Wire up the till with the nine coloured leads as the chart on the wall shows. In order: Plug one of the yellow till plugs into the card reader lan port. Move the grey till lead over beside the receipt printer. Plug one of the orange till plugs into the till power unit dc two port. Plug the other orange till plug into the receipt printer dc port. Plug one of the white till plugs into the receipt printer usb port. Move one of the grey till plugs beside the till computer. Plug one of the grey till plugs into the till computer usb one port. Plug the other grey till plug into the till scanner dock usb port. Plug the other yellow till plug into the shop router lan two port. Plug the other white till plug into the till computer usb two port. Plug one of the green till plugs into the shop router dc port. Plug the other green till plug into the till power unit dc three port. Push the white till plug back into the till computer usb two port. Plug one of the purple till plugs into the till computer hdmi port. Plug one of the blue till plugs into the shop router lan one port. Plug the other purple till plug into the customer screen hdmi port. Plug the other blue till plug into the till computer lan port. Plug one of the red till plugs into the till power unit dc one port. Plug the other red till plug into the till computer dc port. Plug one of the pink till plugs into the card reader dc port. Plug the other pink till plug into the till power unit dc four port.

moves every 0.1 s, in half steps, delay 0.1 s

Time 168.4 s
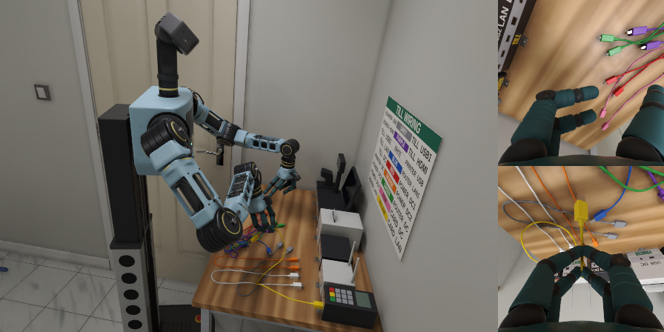C525 R529666475540590483539500592000t519498630i519508631m481505632r481496632e491622410 L552673556500600500411500454063t518592615i519513611m481513611r481592615e483618588

R484500494503518505500
R469502487507536510500
R452504480510558515500
R439504474513572518500
R432504472516582520500e463526499
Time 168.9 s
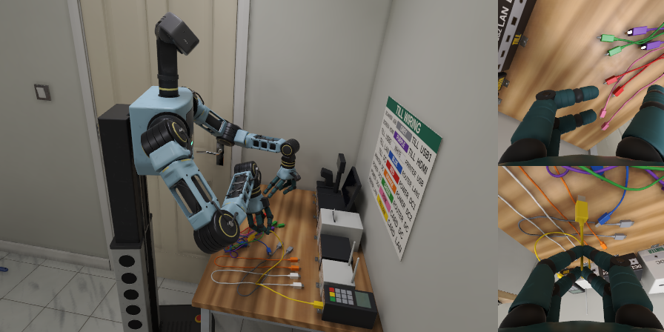C525 R522666472528593479563499578000t519498630i519508631m481505632r481496632e487625411 L552673556500600500411500454063t518592615i519513611m481513611r481592615e483618588

R430506469518584519500e467512481
R434506465520586515500e478492462
R441508463521586512500e486474444
R450510459520588508500e486462434
R456510455519588506500e474466435
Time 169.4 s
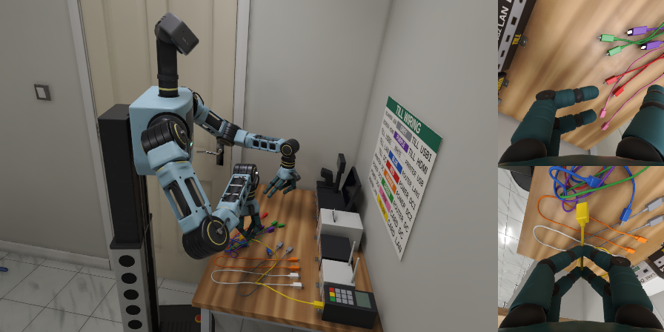C525 R509668466506598483596499528000t519498630i519508631m481505632r481496632e482624403 L552673556500600500411500454063t518592615i519513611m481513611r481592615e483618588

R466512451517590503500e459472438
R475514449514590503500
R482516447512590499500
R486516444510588498500
R487516443509588496500
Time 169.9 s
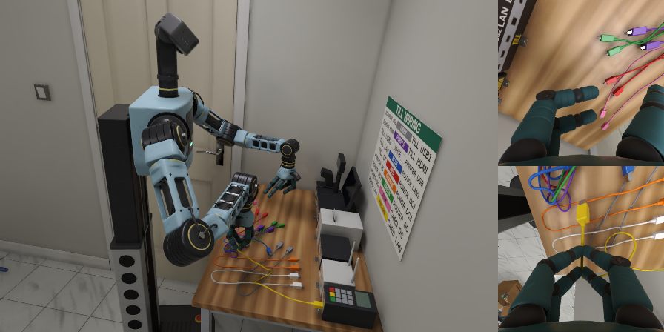C525 R504671454497600494591500459000t519498630i519508631m481505632r481496632e472618391 L552673556500600500411500454063t518592615i519513611m481513611r481592615e483618588

R488516445508588494500
R494518446507588493500
R502520447506588491500e452462463
R522524448508588490500e461468471
R543528450507588485500
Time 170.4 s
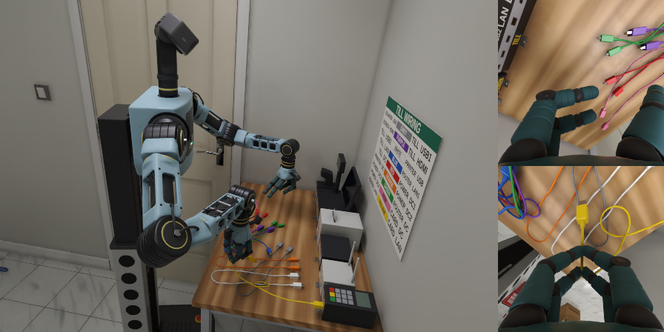C525 R504675444500600500554500416000t519498630i519508631m481505632r481496632e461610382 L552673556500600500411500454063t518592615i519513611m481513611r481592615e483618588

R570536454507586483500
R587540457505584479500
R589538463504574481500
R576530472500560483500
R549518483499538488500
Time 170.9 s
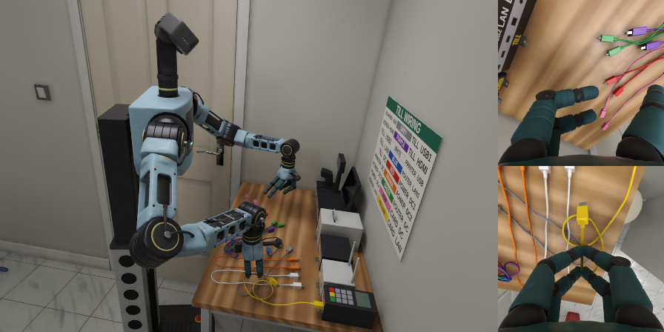C525 R520683436512599501501501400000t519498630i519508631m481505632r481496632e459614383 L552673556500600500411500454063t518592615i519513611m481513611r481592615e483618588

R523508491
R506502498499506496500
hold
hold
hold
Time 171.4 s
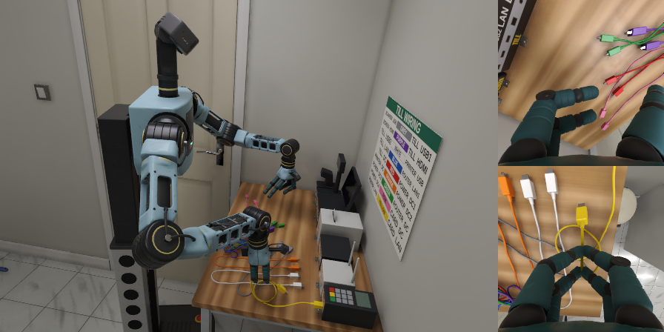C525 R523684434515599499492500400000t519498630i519508631m481505632r481496632e459615385 L552673556500600500411500454063t518592615i519513611m481513611r481592615e483618588

hold
hold
R499498503
hold
hold
hold
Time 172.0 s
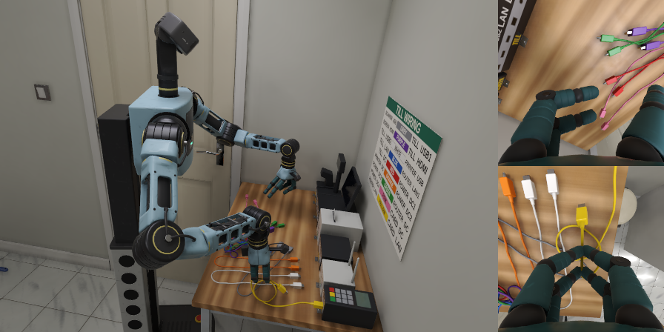C525 R524684435515599499493500400000t519498630i519508631m481505632r481496632e459616385 L552673556500600500411500454063t518592615i519513611m481513611r481592615e483618588

R516504499500502500500
R535510498
R549520497501502502500
R549528497501502504500
R530540498500502510500
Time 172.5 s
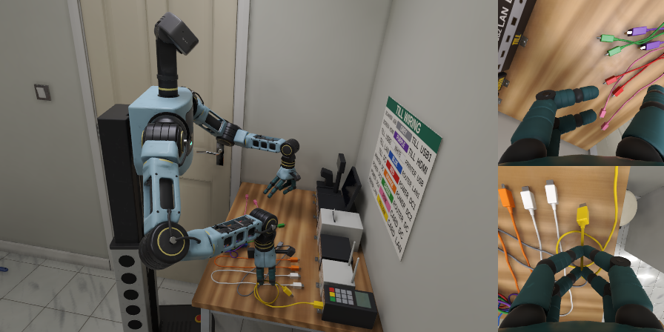C525 R531687434513599500491501400000t519498630i519508631m481505632r481496632e463620389 L552673556500600500411500454063t518592615i519513611m481513611r481592615e483618588

R507550500500502517500
R488552501501502519500
R482546503501500519500
R484530501502500513500
R490516502
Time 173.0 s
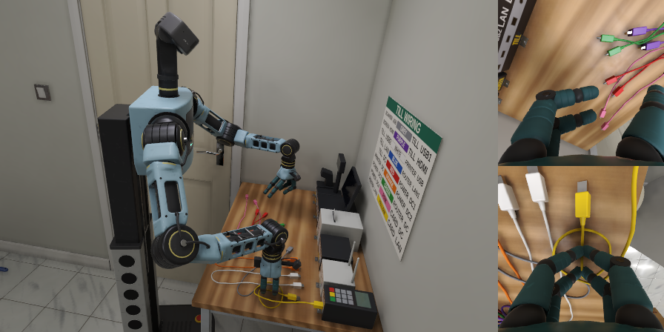C525 R530697434501600500490500400000t519498630i519508631m481505632r481496632e466624394 L552673556500600500411500454063t518592615i519513611m481513611r481592615e483618588

hold
hold
hold
hold
hold
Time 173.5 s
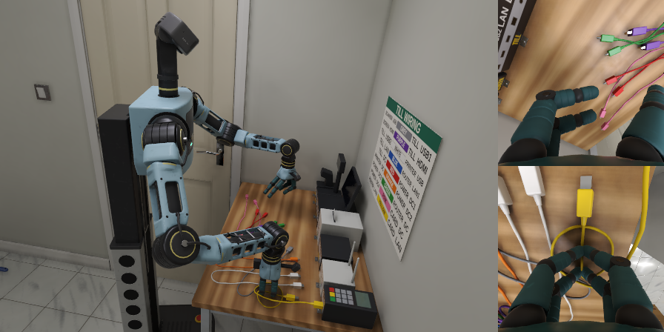C525 R530697434500600500490500400000t519498630i519508631m481505632r481496632e466625395 L552673556500600500411500454063t518592615i519513611m481513611r481592615e483618588

Rt500524483i500462470m500463469r500538467 L475500503500512500500t500474514i500464520m500463520r500463515
Rt500510493i500477485m500479485r500521484 L449502504500524500500t500462516r500462516
Rt500490500i500502497m500504497r500495497 L420504507500536500500m500469515
R497494499t500481502i500513500m500515500r500483500 L404504508498544501500t500481503r500482503
R497472499t500481501i500515500m500517500r500482500 L392506509498550501500t500487501r500486501
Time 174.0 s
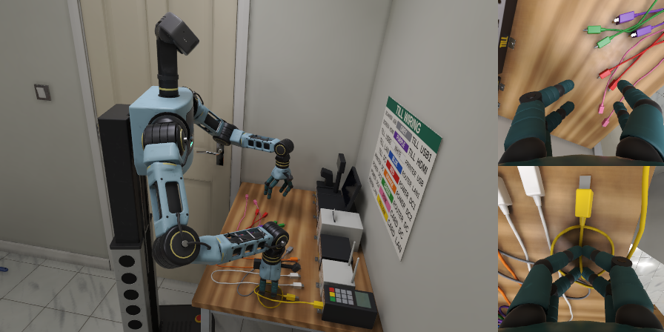C525 R530697434500600500490500400004t519490630i519510630m481510630r481491630e466625394 L542674556501600500405501470059t518555631i519479630m481479630r481555631e475619595

R498448501500496500500t500485501i500512501m500514501r500485501 L389506509499552503500t500488500r500488500
R497426507500476500500t500491500i500505500m500510500r500494500 L388508507499554503500t500488500r500489500
R494420512500452500500t500499500m500502500r500499500 L388508507499554503500t500489500r500489500
R490438517500428500500t500503500m500499500r500501500e520468476 L386508508499554503500t500488500r500488500
R489464520500414500500m500497500 L386506508499554503500t500488500r500488500
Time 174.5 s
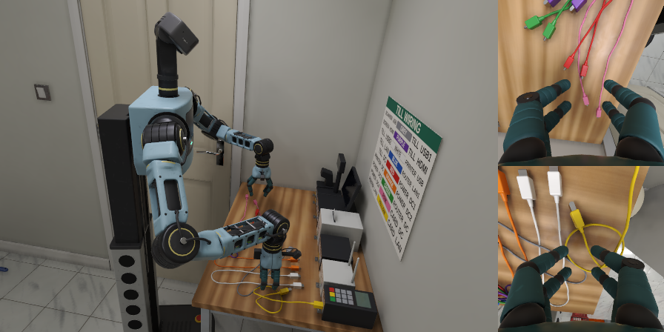C525 R529685436501600500512500401029t519477631i519521631m481523631r481478631e468620390 L520675558501600500400501507042t518536631i519478631m481477631r481538631e461617608

R488486521500408500500r500501500 L386506508499552503500t500488500r500488500
R489494522500404500500t500501500 L391506508499552503500t500495500r500489500
R487498524500404500500 L402506507499546503500t500495500r500495500
R489498522500404500500 L419506505499538503500t500498499i500501500m500501500
R489500522500404500500 L446502503501526502500t500494499i500506499m500507499r500494499
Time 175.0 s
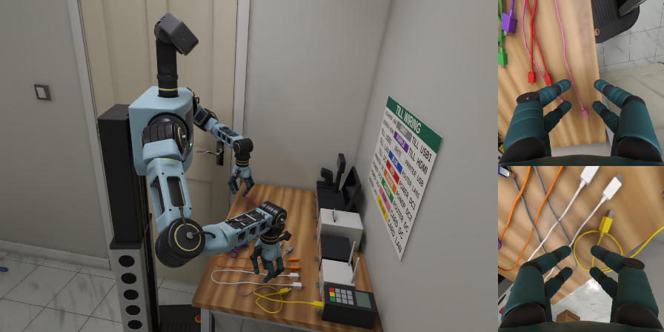C525 R527683440500600500572500430026t519479631i519521631m481521631r481479631e471617389 L499676560500600500408500540031t518525631i519478631m481477631r481526631e449609617

R489500522500404500500 Lt500499499i500500501m500500501r500498499
R489500522500404500500 L488500501t500500501r500498500
R488500521500404500500 Lm500497500
R488498521500404500500 Li500498500m500498500
R486498522500404500500
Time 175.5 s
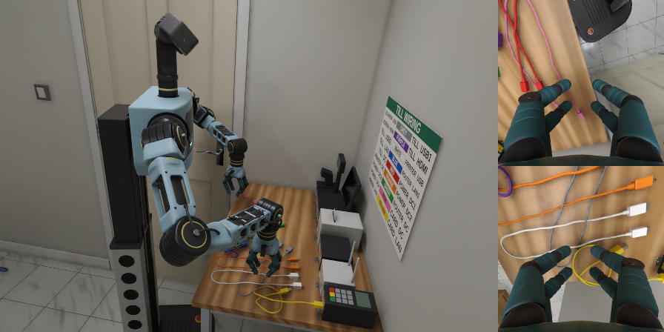C525 R525683445500600500600500492026t519479631i519521631m481521631r481479631e474616389 L496677560500600501411500546029t518524632i519478632m481478631r481523631e448608618

R487498524500404500500
R487500524501404502500
R489500522501404502500
R488500521500404500500 Lt500500499
R488500521500404500500
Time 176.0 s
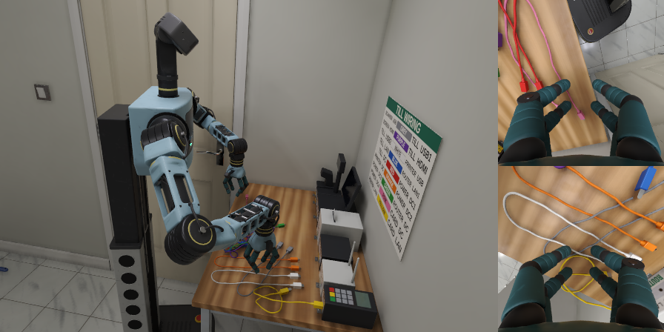C525 R522683450500600500578500563026t519479631i519521631m481521631r481479631e477615390 L496677560500600501411500546030t518523631i519477631m481477631r481523631e448608618

R489500522500404500500
R487498524500402500500
R487498524500402500500
R487498524500404500500
R489500522500404500500
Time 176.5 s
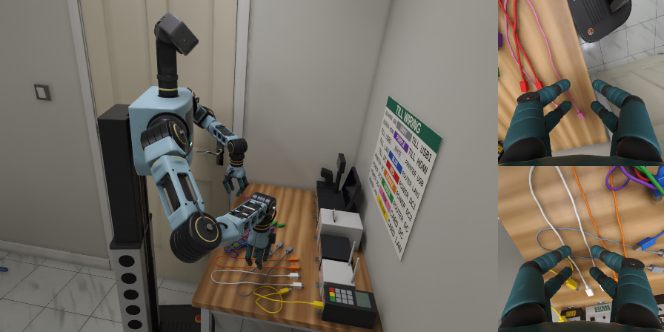C525 R520683455500600500526500596026t519479631i519521631m481521631r481479631e480614391 L496677560500600501411500546030t518523631i519477631m481477631r481523631e448608618

R488500521500404500500e520490508
R488500521500404500500
R488500521500404500500
R488500521500404500500
R489498522500406500500
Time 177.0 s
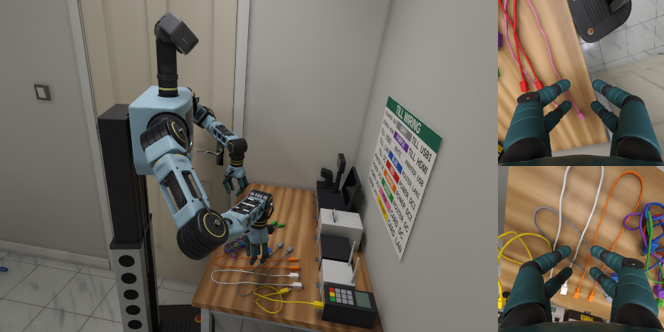C525 R518683459500600500453500588026t519479631i519521631m481521631r481479631e484612393 L496677560500600500411500546030t518523631i519477631m481477631r481523631e448607618

R489498522500410500500
R489498520500422500500
R490500514500440500500
R493500507500462500500
hold
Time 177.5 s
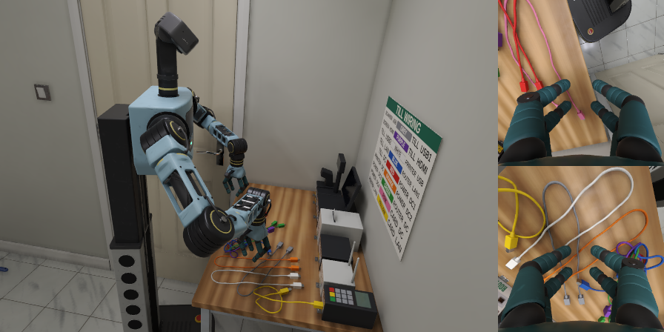C525 R517683463500600500419500559026t519479631i519521631m481521631r481479631e486612394 L496677560500600500411500546030t518523631i519477631m481477631r481523631e448607618

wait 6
R499500498
hold
hold
Le496508498
Le479528488
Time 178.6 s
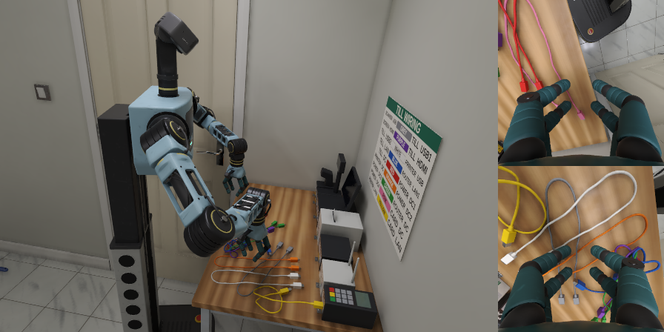C525 R517683463500600500418500557026t519479631i519521631m481521631r481479631e486612394 L496677560500600500411500546030t518523631i519477631m481477631r481523631e447608617

L499500498e461550476
Le447570459
Le438580446
Le434586429
Le434588415
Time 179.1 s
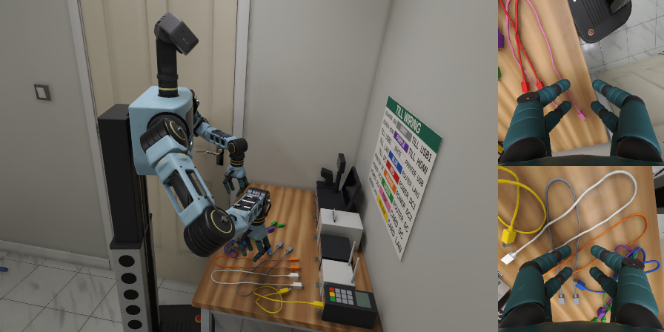C525 R517683463500600500418500557026t519479631i519521631m481521631r481479631e486612394 L496677560500600500411500546030t518523631i519477631m481477631r481523631e438620609

Le435586399
Le440582386
L496500501e447574374
Le457564364
Le468548374
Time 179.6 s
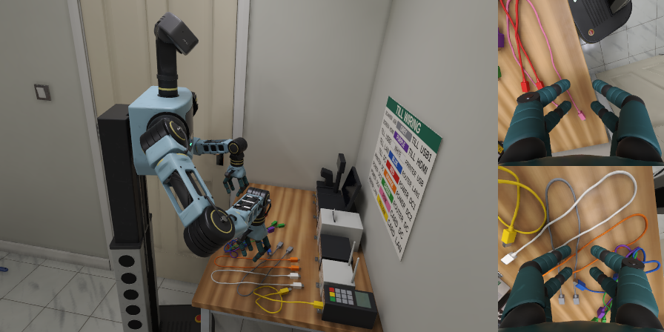C525 R517683463500600500418500557026t519479631i519521631m481521631r481479631e486612394 L496677560500600499411500546030t518523631i519477631m481477631r481523631e426636587

hold
L497500499
hold
hold
R497498499
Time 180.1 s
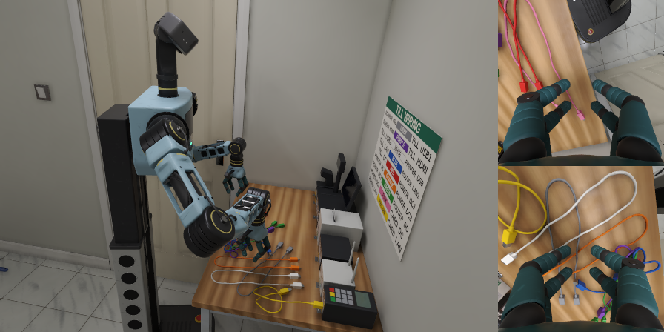C525 R517683463500600500418500557026t519479631i519521631m481521631r481479631e486612394 L496677560500600500411500546030t518523631i519477631m481477631r481523631e423640576

hold
B502501500
B509505500
B522512500
B535519500
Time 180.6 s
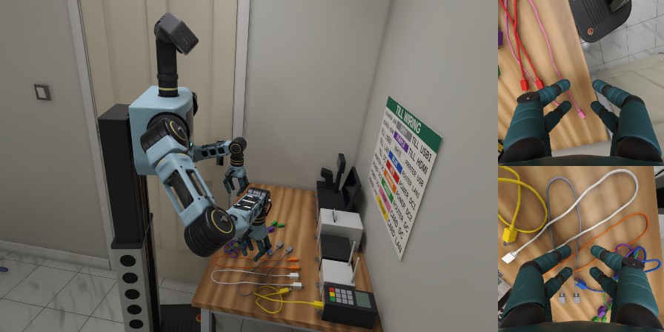C525 R521683465501600500418500557026t519479631i519521631m481521631r481479631e490612397 L500676563501600501411500546030t518523631i519477631m481477631r481523631e427640579

B544525501
B549528501
B550528501
B546525501
B537520500
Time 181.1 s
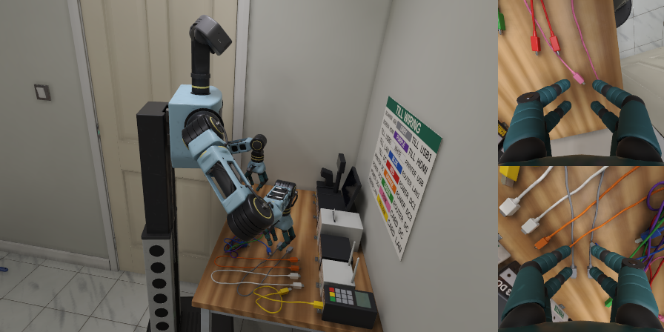C525 R547683484500600500417500556026t519479631i519521631m481521631r481479631e514612413 L525677581499600500411499545030t518523631i519477631m481477631r481523631e450640595

B525513500
B511506500
hold
hold
hold
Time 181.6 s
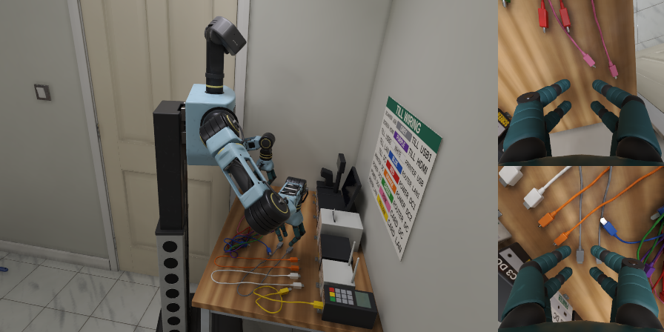C525 R549683485500600500417500556026t519479631i519521631m481521631r481479631e520612417 L528676583500600500411500546030t518523631i519477631m481477631r481523631e456640599

hold
hold
hold
hold
hold
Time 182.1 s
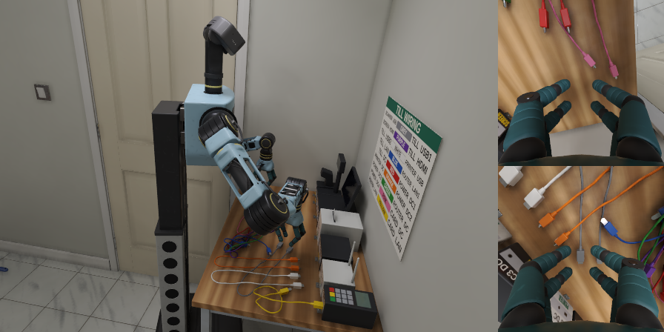C525 R550683486500600500417500556026t519479631i519521631m481521631r481479631e520612417 L529677583500600500411500545030t518523631i519477631m481477631r481523631e456640599

hold
hold
hold
hold
R498518501
